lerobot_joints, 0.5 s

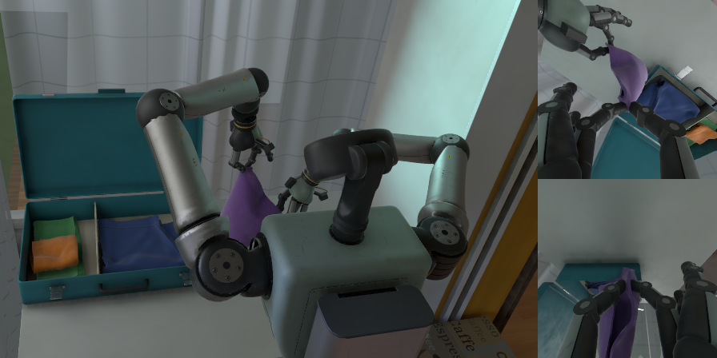R joints 100 38 -108 100 -50 17 -26, 553 -64 223, 2 47 -88, -100 -5 -5, 0, tips 0 -9 146, 23 81 144, 0 7 147, -23 77 145. L joints 125 19 -111 90 -72 30 104, 574 57 396, 9 -13 -99, -51 84 -16, 0, tips 0 11 143, 23 -77 145, 0 -7 144, -23 -78 145. Torso joints 785. Base. Camera -670 447 1320, 76 -28 -59, -26 -96 13
{"right_j1.pos": 100.0, "right_j2.pos": 37.7, "right_j3.pos": -108.2, "right_j4.pos": 100.4, "right_j5.pos": -50.4, "right_j6.pos": 16.6, "right_j7.pos": -26.3, "right_grip.pos": 0, "right_thumb_x.pos": 0.0, "right_thumb_y.pos": -9.3, "right_thumb_z.pos": 145.7, "right_index_x.pos": 23.0, "right_index_y.pos": 81.1, "right_index_z.pos": 144.1, "right_middle_x.pos": 0.0, "right_middle_y.pos": 7.3, "right_middle_z.pos": 146.9, "right_ring_x.pos": -23.0, "right_ring_y.pos": 77.5, "right_ring_z.pos": 145.0, "left_j1.pos": 125.4, "left_j2.pos": 19.3, "left_j3.pos": -110.6, "left_j4.pos": 90.4, "left_j5.pos": -71.9, "left_j6.pos": 30.4, "left_j7.pos": 103.9, "left_grip.pos": 0, "left_thumb_x.pos": 0.0, "left_thumb_y.pos": 10.8, "left_thumb_z.pos": 143.0, "left_index_x.pos": 23.0, "left_index_y.pos": -77.4, "left_index_z.pos": 145.4, "left_middle_x.pos": 0.0, "left_middle_y.pos": -7.0, "left_middle_z.pos": 143.9, "left_ring_x.pos": -23.0, "left_ring_y.pos": -77.8, "left_ring_z.pos": 144.8, "t1.pos": 784.6, "forward.pos": 0.0, "left.pos": 0.0, "turn_left.pos": 0.0}

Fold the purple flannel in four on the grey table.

{"right_j1.pos": 103.2, "right_j2.pos": 38.0, "right_j3.pos": -109.0, "right_j4.pos": 100.8, "right_j5.pos": -54.4, "right_j6.pos": 15.5, "right_j7.pos": -25.9, "right_grip.pos": 0, "right_thumb_x.pos": 0.0, "right_thumb_y.pos": 19.9, "right_thumb_z.pos": 127.2, "right_index_x.pos": 23.0, "right_index_y.pos": 80.8, "right_index_z.pos": 144.3, "right_middle_x.pos": 0.0, "right_middle_y.pos": -33.9, "right_middle_z.pos": 116.7, "right_ring_x.pos": -23.0, "right_ring_y.pos": 77.6, "right_ring_z.pos": 145.0, "left_j1.pos": 122.9, "left_j2.pos": 21.6, "left_j3.pos": -109.2, "left_j4.pos": 91.3, "left_j5.pos": -70.6, "left_j6.pos": 28.0, "left_j7.pos": 117.8, "left_grip.pos": 0, "left_thumb_x.pos": 0.0, "left_thumb_y.pos": -12.2, "left_thumb_z.pos": 130.0, "left_index_x.pos": 23.0, "left_index_y.pos": -77.2, "left_index_z.pos": 145.6, "left_middle_x.pos": 0.0, "left_middle_y.pos": 25.1, "left_middle_z.pos": 122.3, "left_ring_x.pos": -23.0, "left_ring_y.pos": -77.7, "left_ring_z.pos": 144.7, "t1.pos": 785.5, "forward.pos": -0.2, "left.pos": 0.0, "turn_left.pos": 0.0}
